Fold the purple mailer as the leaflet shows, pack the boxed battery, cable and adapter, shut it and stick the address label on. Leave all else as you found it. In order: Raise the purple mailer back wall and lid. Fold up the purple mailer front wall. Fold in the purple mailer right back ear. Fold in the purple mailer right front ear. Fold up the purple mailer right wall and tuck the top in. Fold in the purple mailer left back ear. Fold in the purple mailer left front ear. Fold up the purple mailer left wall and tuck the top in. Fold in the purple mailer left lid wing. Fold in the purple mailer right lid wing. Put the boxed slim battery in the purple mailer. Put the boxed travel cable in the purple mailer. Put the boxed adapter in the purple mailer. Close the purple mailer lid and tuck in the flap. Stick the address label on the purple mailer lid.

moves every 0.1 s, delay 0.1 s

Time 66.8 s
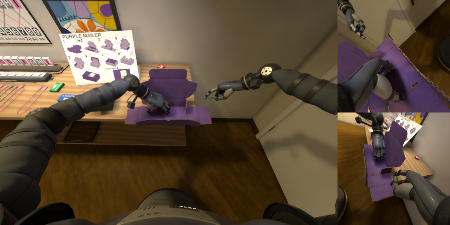C552 R560613351480596479421497562000t533578594i529610621m506540564r490537559l478537554e626557279 L485636355501600506400500508076t518500624i520408625m504409625r488407622l472406607e406580302 E500552

R502506488497493499500
R501504497498497500500
hold
hold
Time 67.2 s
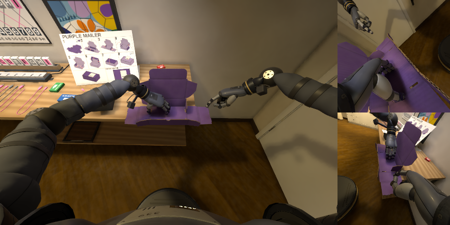C552 R562616344484595474415500553000t533578594i529610621m506540564r490537559l478537554e627558277 L485636355501600506400500508076t518500624i520408625m504409625r488407622l472406607e406580302 E500552

R499501502
hold
R499501500500498500500
R497502496499495499500
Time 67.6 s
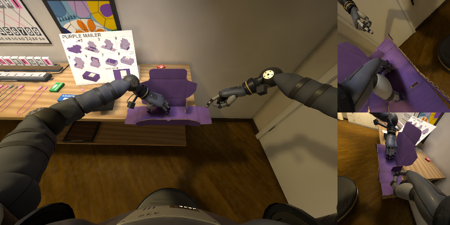C552 R561616343484595473415500552000t533578594i529610621m506540564r490537559l478537554e627558277 L485636355501600506400500508076t518500624i520408625m504409625r488407622l472406607e406580302 E500552

R494503491498491499500
R490504485497486498500
R489509479497485498500
R490516475497488498500
